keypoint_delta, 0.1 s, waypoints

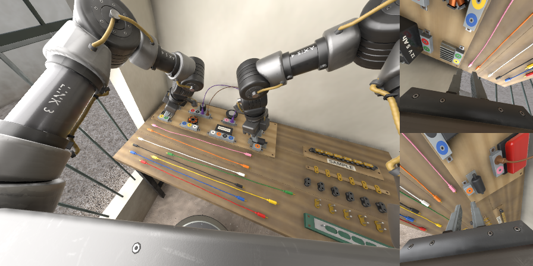R 243 452 343, 36 93 -5, 62 -20 76, 21. L -161 454 500, -48 84 23, -24 12 -96, 21. Base. Camera 577, 0 78 63, 100 0 0

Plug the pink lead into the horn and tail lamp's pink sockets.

R476535504536479467526486475 L465534499474481507482487505 B500500500
